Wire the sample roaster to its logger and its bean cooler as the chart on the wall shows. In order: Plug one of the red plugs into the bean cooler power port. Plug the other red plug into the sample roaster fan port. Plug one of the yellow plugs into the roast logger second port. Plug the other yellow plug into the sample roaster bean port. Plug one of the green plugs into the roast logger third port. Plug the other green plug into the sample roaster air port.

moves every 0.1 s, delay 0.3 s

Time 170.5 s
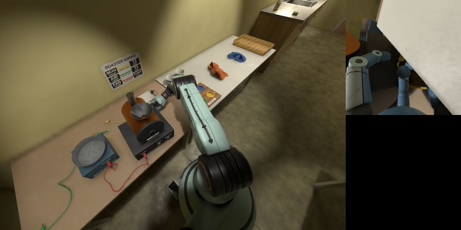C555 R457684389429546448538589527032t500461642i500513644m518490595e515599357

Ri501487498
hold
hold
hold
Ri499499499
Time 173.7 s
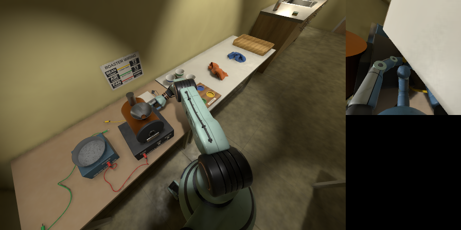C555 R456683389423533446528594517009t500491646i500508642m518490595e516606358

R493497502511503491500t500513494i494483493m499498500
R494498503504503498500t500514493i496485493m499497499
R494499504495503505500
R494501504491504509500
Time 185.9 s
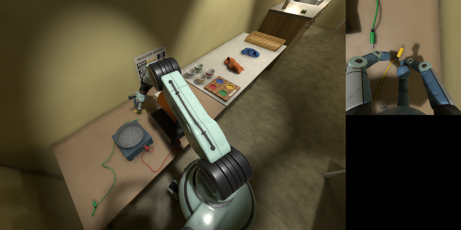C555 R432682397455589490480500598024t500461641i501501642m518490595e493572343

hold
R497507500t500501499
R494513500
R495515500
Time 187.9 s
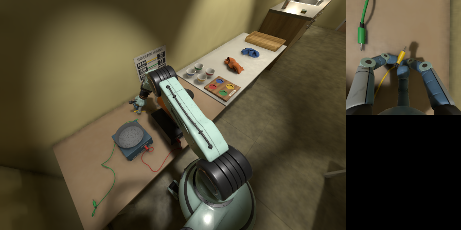C555 R429691397454588491480500598013t500479642i501502641m518490595e491580345

Rt500515493i500490498
Rt500515493i497488496
Ri495487494
R500501500
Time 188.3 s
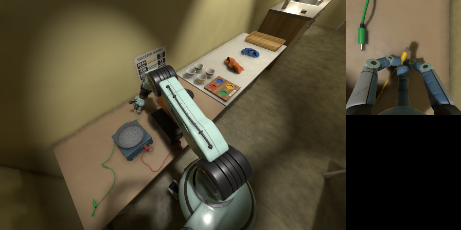C555 R429691397454588491480500598011t500487641i501507644m518490595e491580345

R500498500
R500495500
R500491500
R500488500
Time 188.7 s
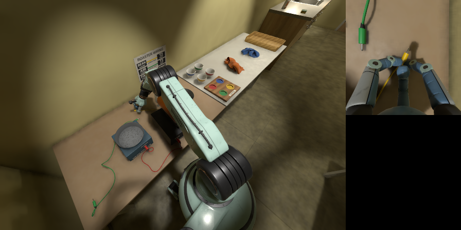C555 R430690397454588491480500598010t500489641i499509643m518490595e491579345

R500486501
R500487501
R500493500
hold
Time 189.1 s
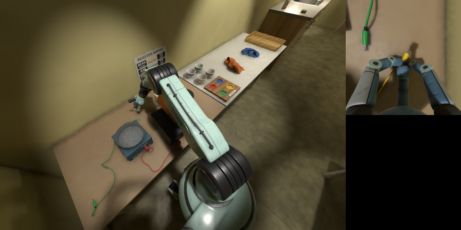C555 R430685397454588491480500598010t500490641i499509643m518490595e492576344

hold
R504491504500501500500
R508481508
R513472511500501499500
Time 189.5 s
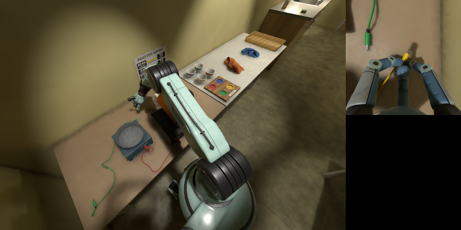C555 R430683397454588491480500598010t500490641i499509643m518490595e492574344

R518467515500502498500
R526467519500503499500
R534472522499503500500
R541478525499504499500
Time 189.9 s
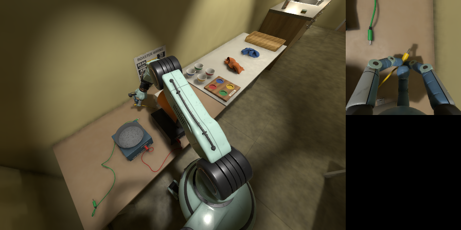C555 R435672402455589492482500598010t500490641i499509643m518490595e496567343

R546482527499505499500
R548482528498505500500
R548484526498505500500
R550486523498506500500
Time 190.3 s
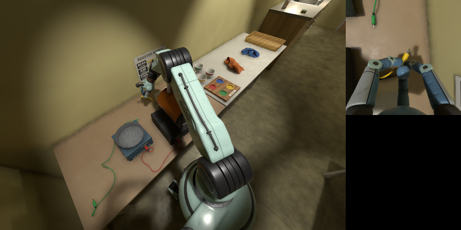C555 R453662412455589494489501599010t500490641i499509643m518490595e506562346

R553486520498507500500
R554488515497510500500
R555490509496514500500
R555492506495516500500
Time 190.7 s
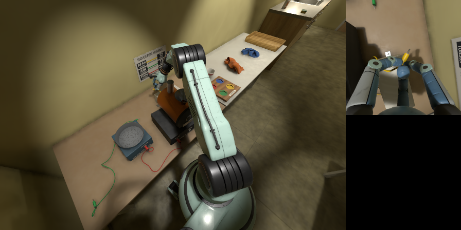C555 R475655423454589495498504600010t500490641i499508643m518490595e518561349

R556494504495516500500
R557498500496515500500
R558501496496515501500
R556505492495518502500
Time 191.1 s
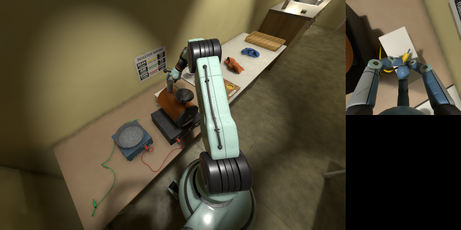C555 R500651426453588500520511597010t500490641i499508643m518490595e530556349

R554509488495520502500
R552510479496518501500
R548510471496514501500
R542509463496512502500
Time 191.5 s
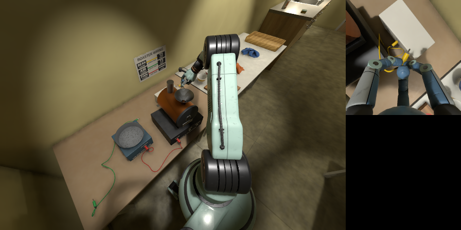C555 R528654422451587508548519586010t500490641i499508643m518490595e543552347

R535509460496510503500
R529508462496508502500
R523507466496507502500
R516504476497504501500
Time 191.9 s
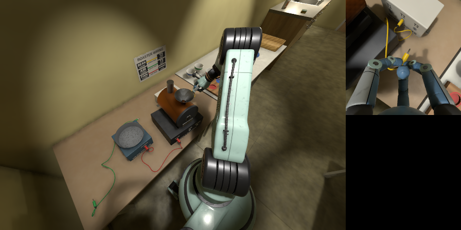C555 R544657408450586512560525576010t500490641i499508643m518490595e553545341

R511503484498502500500
R506502491499501500500
hold
hold
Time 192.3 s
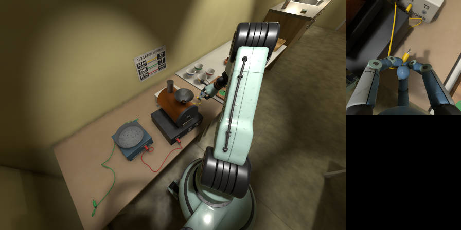C555 R552660396449585513566529570010t500490641i499508643m518490595e557541337

hold
R497496510
R494492520500499500500
R491489530500498500500
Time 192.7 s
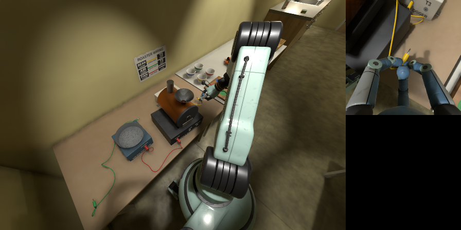C555 R552660396449585513566529570010t500490641i499508643m518490595e558541337

R489487536500497500500
R488487540500497500500
R488488540500498500500
R487490539501498500500
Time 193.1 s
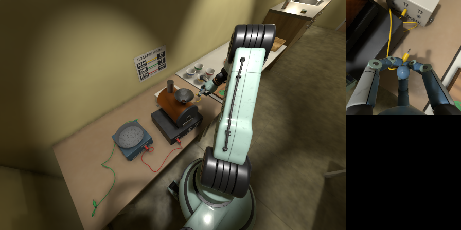C555 R549655408449585511563529572010t500490641i499508643m518490595e555545341

R487493538501497500500
R488496538501496501500
R489498538501496501500
R490499534501497500500
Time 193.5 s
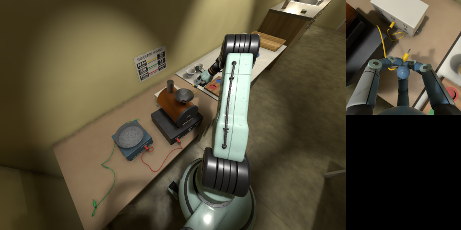C555 R543651425449585508560529574010t500490641i499508643m518490595e553555347

R491499528501497500500
R493499520
R495499513
R498499506
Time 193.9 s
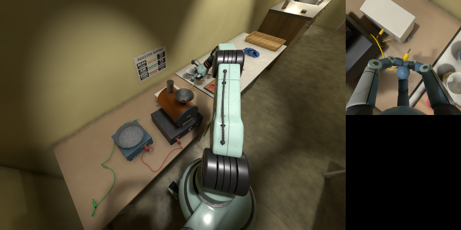C555 R539650439448585505556529578010t500490641i499508643m518490595e553571355

hold
hold
hold
hold
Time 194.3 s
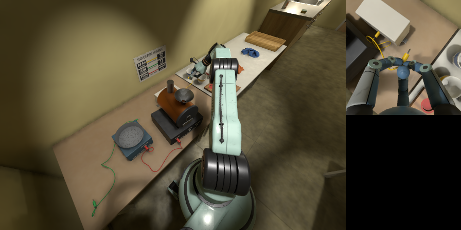C555 R537650442448585506555529578010t500490641i499508643m518490595e553576356

R503510500
R505522499500501500500
R507532499500502500500
R509537499500502500500
R512539496500503500500
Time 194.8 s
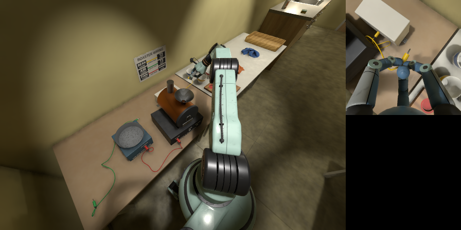C555 R538653442448585506556529578010t500490641i499508643m518490595e553578357

R514536491500503500500
R517527484500502500500
R520518479500502500500
R520508476500502500500
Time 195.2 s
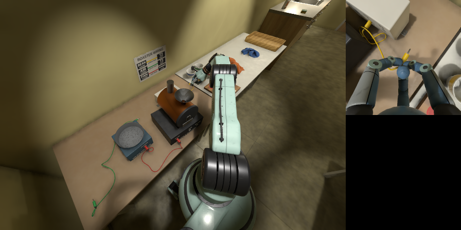C555 R542669441448585508558529576010t500490641i499508643m518490595e556585357

R520505473500502500500
R521503472
R521503472500502499500
R521502473
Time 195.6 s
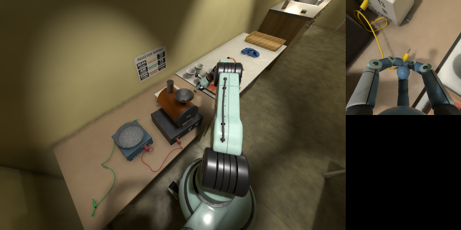C555 R551676432448585510561529574010t500490641i499508643m518490595e560577355

R521502473499501500500
R520503473499501500500
R519503474500502500500
R516502479
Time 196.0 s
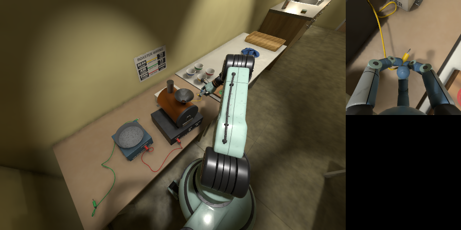C555 R560677420448585512563528572010t500490641i499508643m518490595e565569351

R512501485
R506501492
hold
R500500500
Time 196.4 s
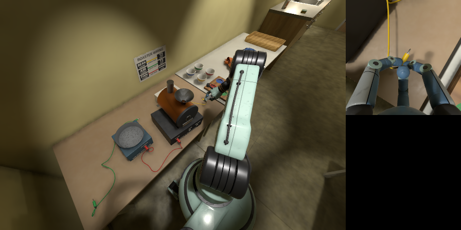C555 R568678409448585513564529571010t500490641i499508643m518490595e570564348

R500500500499500500500
hold
hold
R504500491
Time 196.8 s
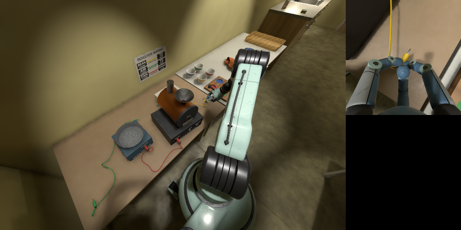C555 R569678408448585512564529571010t500490641i499508643m518490595e570564347

R508500481
R511500475500501500500
R512500474500502500500
R511500474500502500500
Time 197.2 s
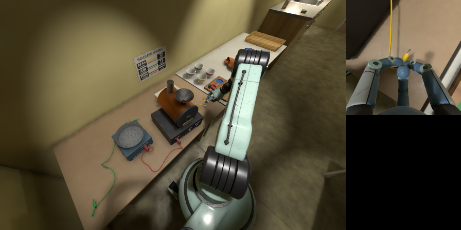C555 R570679405448585512564529571010t500490641i499508643m518490595e571562346

R511500474500502500500
R512500473
R512500473499501500500
R510500477499501499500
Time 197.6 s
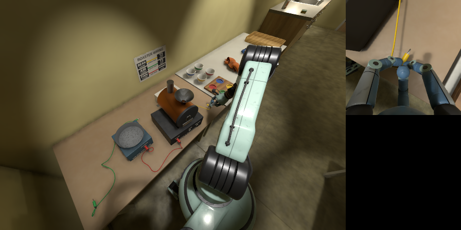C555 R575679394449585514566529569010t500490641i499508643m518490595e575557342

R507500482
R504500490
R501500498500500500500t500498501i503496500
R500501500
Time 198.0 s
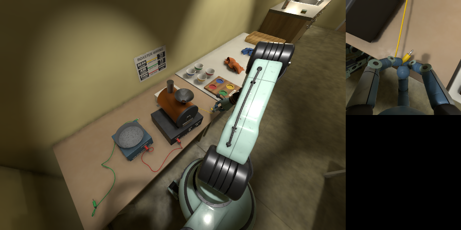C555 R580679383449585515568529567007t500492640i498506643m518490595e578554338

hold
R500500500
R497498504500501500500i501497499
R492493510501503500500
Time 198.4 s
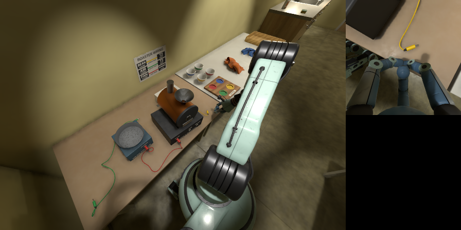C555 R580679382449585515568529567006t500491640i500504642m518490595e579554338

R485488518504506500500
R478484527506510499500
R474482531508513499500
R471480534510516499500
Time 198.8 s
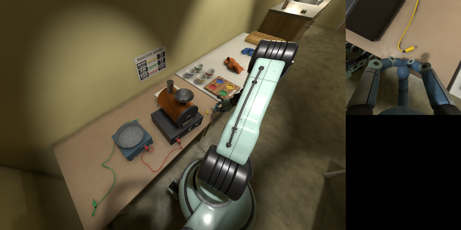C555 R578677385450585518570528565006t500491640i500503642m518490595e575551338

R470478535511518499500
R470478535511518499500
R472480533511517499500
R474482531509514499500
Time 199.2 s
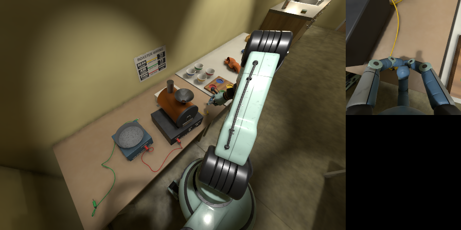C555 R565667402459581542585518550006t500491640i500504642m518490595e563543337

R479485526506510499500
R484488520504507499500
R490492512503504500500
R496497505
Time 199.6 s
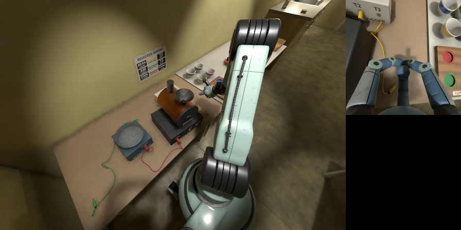C555 R555660414469576558593512534006t500491640i500504642m518490595e552539337

hold
hold
hold
Rt500492501
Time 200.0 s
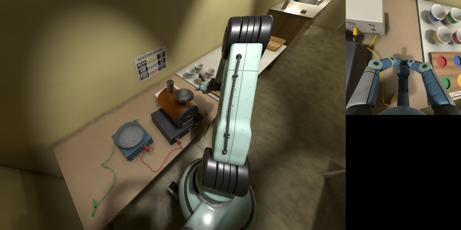C555 R551657419472574561595511530006t500491640i500504642m518490595e549538336

hold
Rt500493501
Rt500493500
Rt500493500
Rt500493500
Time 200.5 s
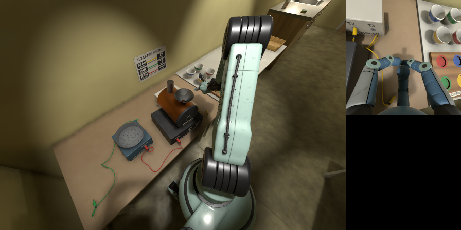C555 R551657419472574562595511530009t500484641i501501642m518490595e549538336

Rt500493500
Rt500493499
Rt500493499
Rt500493500
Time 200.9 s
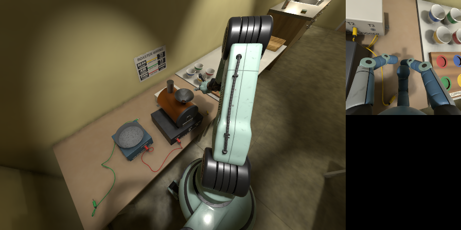C555 R551657419472574562595511530014t500476641i501501642m518490595e549538336

Rt500495500
hold
R499501500500499499500
R496506499500495499500
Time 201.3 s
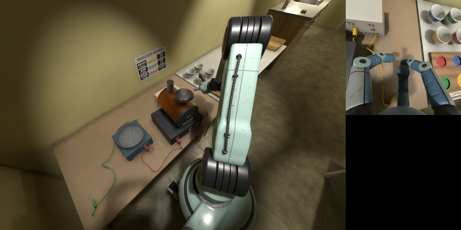C555 R551657419472574562595511530021t500467640i501501642m518490595e549538336

R493513498499490499500
R491518497498484498500
R489520496498479497500
R488520497498476496500
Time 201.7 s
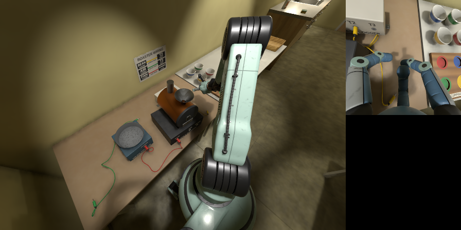C555 R550659419470574560593510535021t500466640i501501642m518490595e550540338

R488521497498474496500
R488521497498474496500
R489520497497474496500
R489520497497476496500
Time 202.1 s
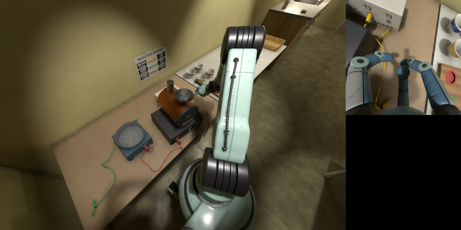C555 R544668417457578545578506563021t500466640i501501642m518490595e552549344

R489519497498480497500
R490516497499486498500
R492513497499490498500
hold
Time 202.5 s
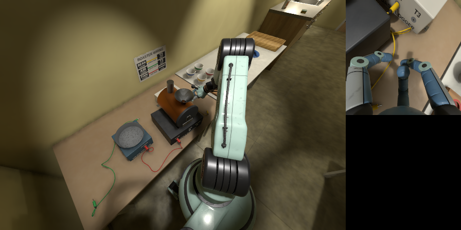C555 R539677415449582524549505587021t500466640i501501642m518490595e552559349

R499502500
R500500500
hold
R499500500
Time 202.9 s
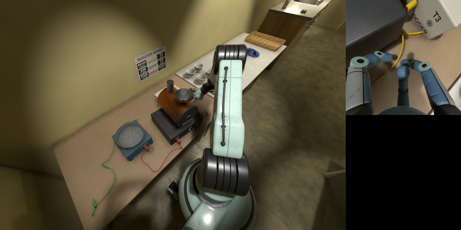C555 R537681414448584517539505592021t500466640i501501642m518490595e551562351

R495505501
R490510501
R489511501
R490510501
R494506501
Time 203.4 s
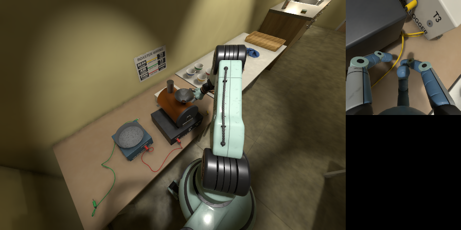C555 R535683414448584517539505592021t500466640i501501642m518490595e550563352

Rt500501499
Rt500501498
hold
hold
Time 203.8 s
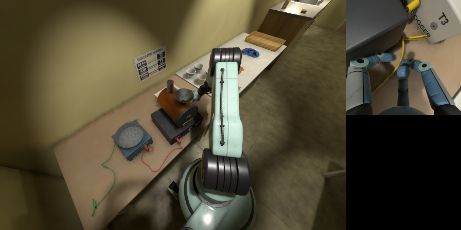C555 R532686414448584517538506592021t500466640i501501642m518490595e549565353

Rt500511501
Rt500509502
hold
R500500500
R500500500500500500500
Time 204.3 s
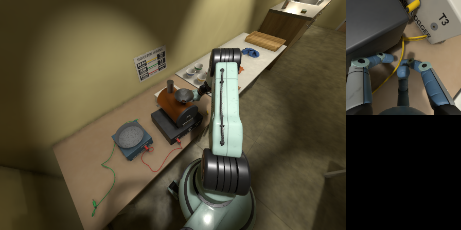C555 R532686414448584517538506592015t500474639i501501642m518490595e549565353

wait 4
Rt500507502
hold
Rt500508502
Rt500510500
